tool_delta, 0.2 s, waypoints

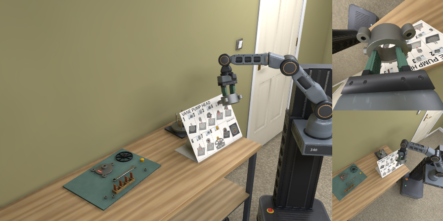R 338 742 1746, 12 95 -29, -91 -1 -41, 39. Base. Camera 1097, -1 43 90, 100 2 0

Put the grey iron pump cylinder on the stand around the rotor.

R502499496500501500521 B493500515
